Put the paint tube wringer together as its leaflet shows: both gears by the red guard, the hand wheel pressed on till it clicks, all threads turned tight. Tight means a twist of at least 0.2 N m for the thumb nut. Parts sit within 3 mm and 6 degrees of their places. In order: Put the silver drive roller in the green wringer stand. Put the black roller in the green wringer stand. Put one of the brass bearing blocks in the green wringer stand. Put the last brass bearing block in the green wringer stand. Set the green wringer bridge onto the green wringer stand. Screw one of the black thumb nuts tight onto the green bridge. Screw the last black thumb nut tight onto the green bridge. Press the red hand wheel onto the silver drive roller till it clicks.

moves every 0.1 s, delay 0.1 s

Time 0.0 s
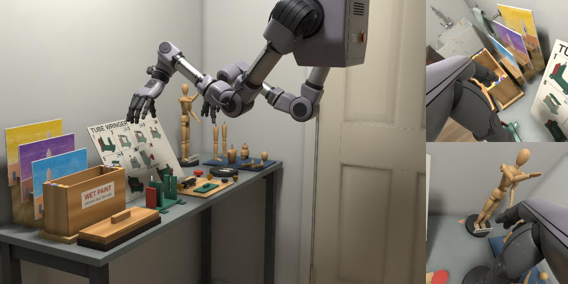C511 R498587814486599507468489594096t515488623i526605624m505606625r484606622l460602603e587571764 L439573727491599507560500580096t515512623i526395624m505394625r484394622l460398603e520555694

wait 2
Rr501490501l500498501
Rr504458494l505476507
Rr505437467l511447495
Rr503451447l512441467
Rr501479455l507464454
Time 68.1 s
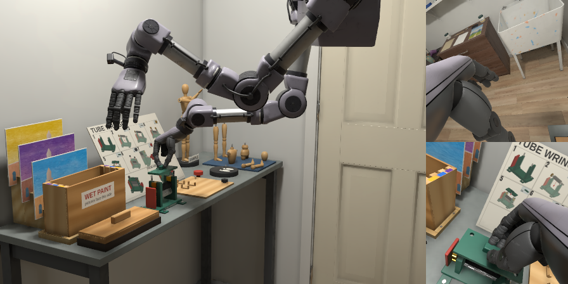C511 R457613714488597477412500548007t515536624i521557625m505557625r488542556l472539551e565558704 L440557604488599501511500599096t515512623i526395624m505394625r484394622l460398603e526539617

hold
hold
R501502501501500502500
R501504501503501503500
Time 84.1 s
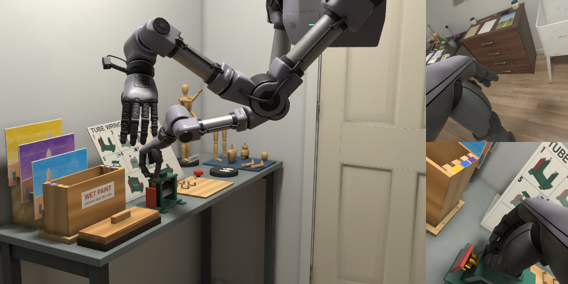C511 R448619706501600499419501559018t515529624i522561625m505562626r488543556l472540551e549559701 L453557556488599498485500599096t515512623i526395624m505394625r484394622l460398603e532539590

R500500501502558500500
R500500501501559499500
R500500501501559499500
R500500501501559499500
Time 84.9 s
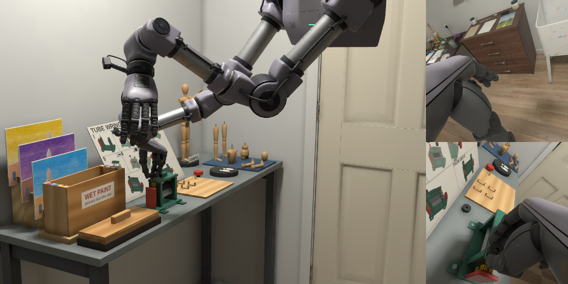C511 R448619707499600500569500572017t514529624i522561625m505563626r488543556l472540551e507543687 L452557556488599498485500599096t515512623i526395624m505394625r484394622l460398603e532539590

R501499500499518499500
hold
hold
R501498499500497500500t503517495i500494498m500491496
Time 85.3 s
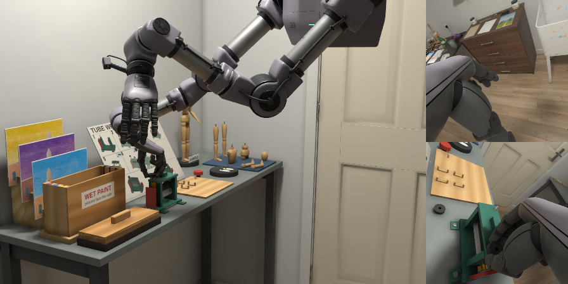C511 R449619707500600500590500544017t515529624i522561625m505562626r488543556l472540551e497534688 L452557556488599498485500599096t515512623i526395624m505394625r484394622l460398603e532539590

R501496499500490500500t501507498i500497499m500496498
R501495499500472500500t499500500i500499500m500501500
R500494499500453500500t499500500i500501500
R500496499500442500500t499500500m500501500
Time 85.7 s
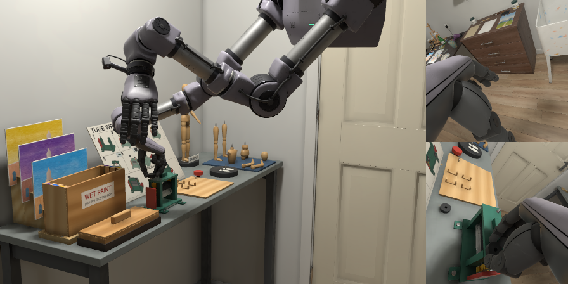C511 R449618707500600500580500560020t516528624i522562625m505563626r488543556l472540551e503540688 L452557556488599498485500599096t515512623i526395624m505394625r484394622l460398603e532539590

R501498499500439500500t499500500m500501500
R501500499500439501500t499498500i500501500m500503500
R500500499500439501500t499496500i500503500m500504500
R500500500500439501500
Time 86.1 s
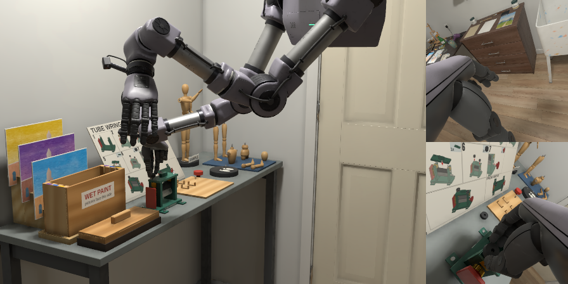C511 R449617707501600499509501600023t515526624i522563625m505565626r488543556l472540551e526553688 L453557556488599498485500599096t515512623i526395624m505394625r484394622l460398603e532539590

R500500500500440501500t500499500
R500500500500439501500t501501500i500502500m500501500r500499502l500499501
R500500499500440502500t501502500i500502500r500499505l500499504
R500499500499439502500r500499505l501498505
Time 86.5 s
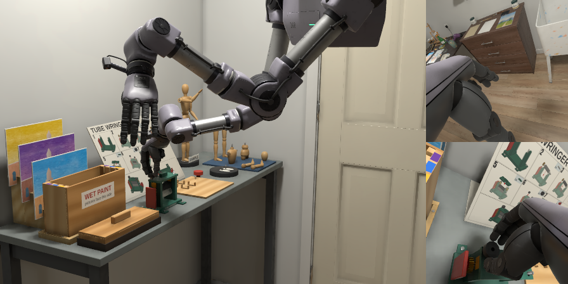C511 R449618706502600500431502572028t514524624i522566625m505568626r488543556l472540551e546559698 L453557556489599498485500599096t515512623i526395624m505394625r484394622l460398603e532539590

R501499500499440501500i500501500m500500499r500499505l500498505
R500498500499441501500r500499504l500499504
R499498500499442501500r500498504l500500503
R500499500498443501500r500499503
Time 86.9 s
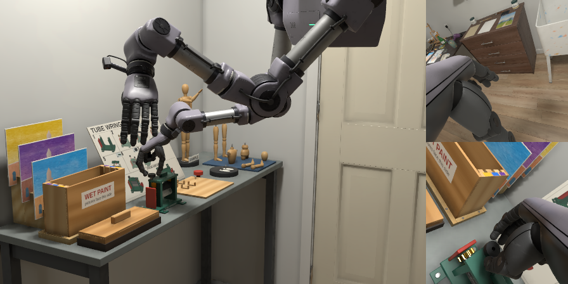C511 R449618706501600501400501494028t515525624i522568625m505568625r489541563l473537557e552557716 L453557556488599498485500599096t515512623i526395624m505394625r484394622l460398603e532539590

R500499500498442500500l500500501
R500498500499441500500r500500501
R499497500498440500500
R500498500498440500500
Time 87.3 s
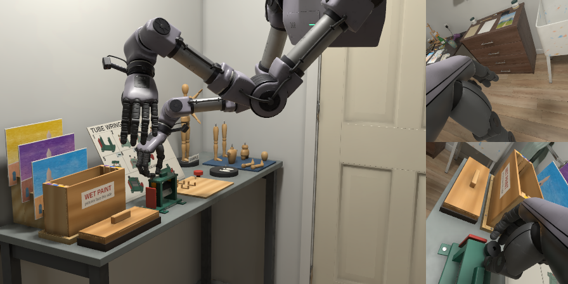C511 R449618706500600502437502423028t515525624i522568625m505568625r489540566l473537559e541551730 L453557556488599498485500599096t515512623i526395624m505394625r484394622l460398603e532539590

R499499500498438499500
R499499499499439499500
R499498498499439499500
R500500499500447499500
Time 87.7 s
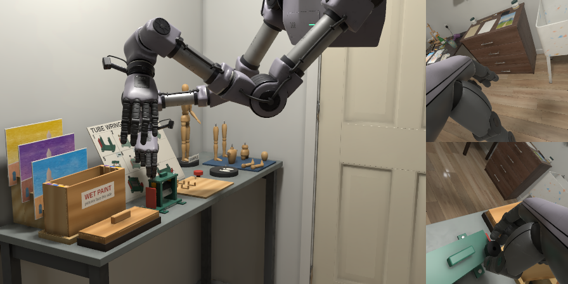C511 R449618707499600500517500401028t515525624i522568625m505568625r489540566l473537559e518545723 L453557556488599498485500599096t515512623i526395624m505394625r484394622l460398603e532539590

R500501499500457499500
R501503499501462499500
R500502499501470499500
R500500498501483499500
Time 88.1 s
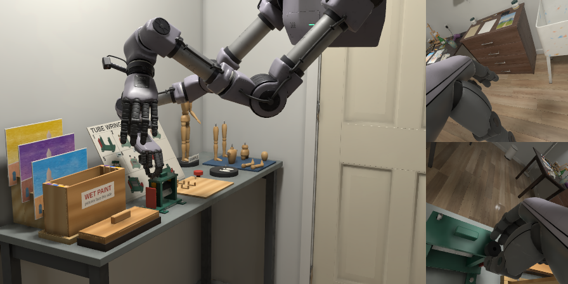C511 R449619707500600499574500432028t515525624i522568625m505568625r489540566l473537559e498535707 L453557556488599498485500599096t515512623i526395624m505394625r484394622l460398603e532539590

R500499500
hold
R500500500500500500500
hold
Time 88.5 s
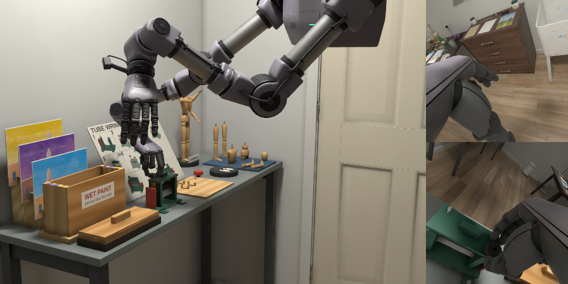C511 R449619706500600500583500444028t515525624i522568625m505568625r489540566l473537559e492529702 L453557556488599498485500599096t515512623i526395624m505394625r484394622l460398603e532539590

hold
Rt500504500i500497500m500497500
Rt500505500i500495500m500495500
Rt500505500i500495500
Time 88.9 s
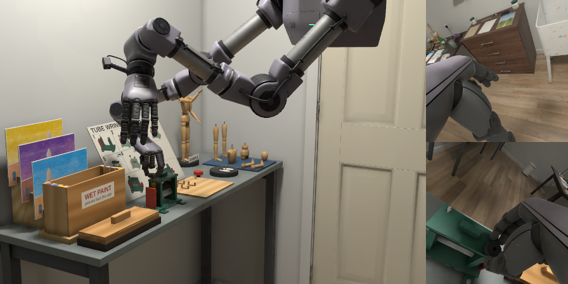C511 R449619706500600500583500444027t515526625i522568625m505568625r489540566l473537559e492530702 L453557556488599498485500599096t515512623i526395624m505394625r484394622l460398603e532539590

Rt500500499i499495500m500495500
Ri500499499m500495500
Ri500500499m500498500
Rt501510498i500496499m500499499r500500499
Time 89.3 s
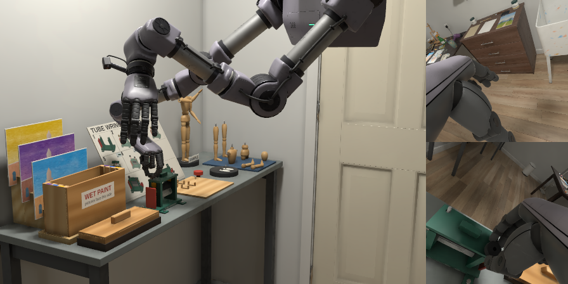C511 R449619706500600500583500444022t515526624i522563626m505562625r489540566l473537559e492530702 L453557556488599498485500599096t515512623i526395624m505394625r484394622l460398603e532539590

Rt502518496i499492498m500496497r500500497l500500498
hold
Ri499492498m500495498r500500497l500500497
R500500499500508500500t502516496i499491498m500494498r500500497
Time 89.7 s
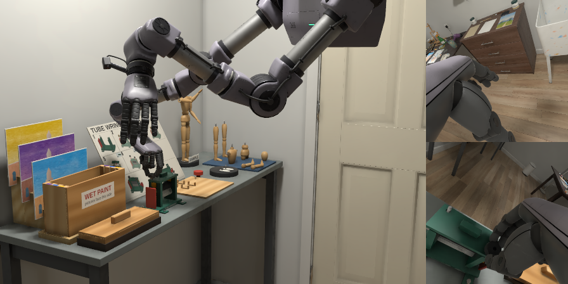C511 R449619706500600500583500444019t515529624i522563625m505562625r489540564l473537558e492530702 L452557556488599498485500599096t515512623i526395624m505394625r484394622l460398603e532539590

R500500499500524500500t502517495i499490497l500500498
R500500500500537500500r500500497l500500498
R500501500500547500500t502519494i499489496m500493497l500500498
R500501500500555501500t503520494r500501497l500501498
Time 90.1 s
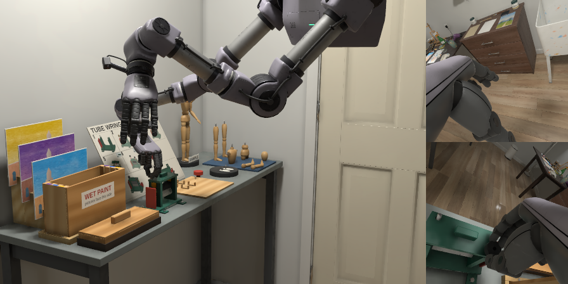C511 R449619706500600501563500422018t514529624i522563625m505562625r489540560l473537555e501537709 L453557556488599498485500599096t515512623i526395624m505394625r484394622l460398603e532539590

R500500500499560501500l500501498
R500500500499560501500r500501498l500501498
R500500500499562501500
R500501500499561501500
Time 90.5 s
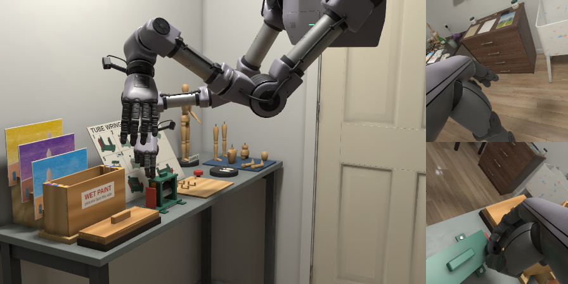C511 R449619706501600501487501401018t514529624i522563625m505561624r488541557l473538552e525547727 L453557556488599499485500599096t515512623i526395624m505394625r484394622l460398603e532539590

R500501501499560501500i499488496r500501499l500501499
R499500501500560501500
R500500501501559501500
R500500500501559501500
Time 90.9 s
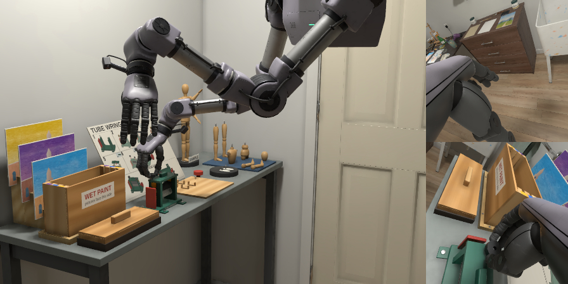C511 R449619706502600499416501445018t514529624i522563625m505562625r488542556l472539551e546553727 L453557556488599498485500599096t515512623i526395624m505394625r484394622l460398603e532539590

R500501501502559501500
R500501501502559501500
R500500501502559500500
R500500501502560500500
